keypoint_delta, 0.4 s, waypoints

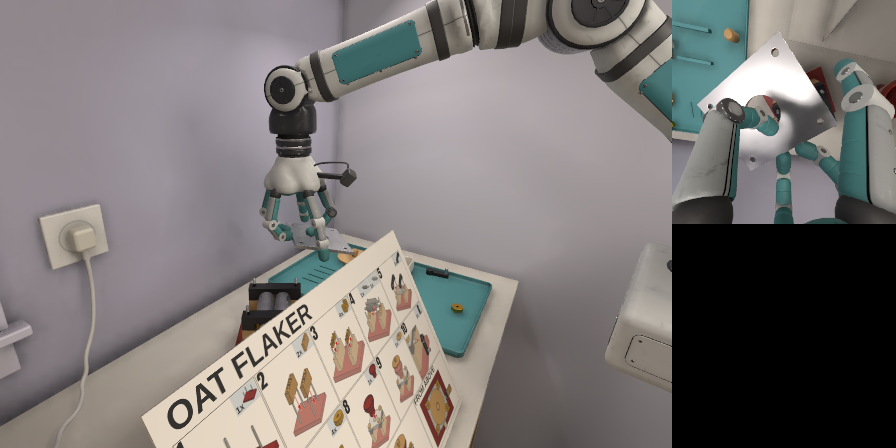R -60 266 625, 4 100 -2, -97 3 -26, 28, tips 0 -24 133, 88 -29 145, 13 17 131, -13 17 131, -98 -32 142. Base. Camera 1259, 1 36 93, 100 -4 0

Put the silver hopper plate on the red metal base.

R428551461490500497518501513t500516484i500500500m500492497r499492498l497499498 B500500500
